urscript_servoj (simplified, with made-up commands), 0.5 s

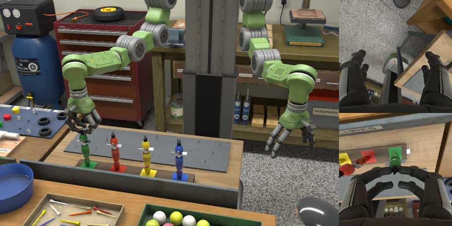R joints 18 22 54 27 135 127 -149, 597 -363 168, 0 0 -100, -7 -100 0, 10, tips 18 -13 131, 18 13 131, -18 13 130, -18 -13 130. L joints 20 5 60 43 127 139 -131, 538 365 162, 0 1 -100, 53 -85 -1, 126, tips 18 74 147, 18 -74 147, -18 -74 147, -18 74 147. Torso joints 829. Base. Camera 1589 222 871, -84 -22 -50, -24 97 -2
right: servoj([0.3123, 0.3791, 0.9348, 0.4638, 2.3531, 2.2197, -2.5974])
right: rq_move(236)
right: set_thumb([0.018, -0.013, 0.131])
right: set_index([0.018, 0.013, 0.131])
right: set_middle([-0.018, 0.013, 0.130])
right: set_ring([-0.018, -0.013, 0.130])
left: servoj([0.3508, 0.0936, 1.0492, 0.7472, 2.2124, 2.4192, -2.2860])
left: rq_move(0)
left: set_thumb([0.018, 0.074, 0.147])
left: set_index([0.018, -0.074, 0.147])
left: set_middle([-0.018, -0.074, 0.147])
left: set_ring([-0.018, 0.074, 0.147])
set_torso([0.829])
set_base([0.000, 0.000, 0.0000])

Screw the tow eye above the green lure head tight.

right: servoj([0.3119, 0.3821, 0.9309, 0.4656, 2.3510, 2.2221, -2.5803])
right: rq_move(230)
right: set_thumb([0.018, -0.015, 0.131])
right: set_index([0.018, 0.014, 0.131])
right: set_middle([-0.018, 0.004, 0.131])
right: set_ring([-0.018, -0.004, 0.130])
set_base([0.000, 0.000, -0.0001])
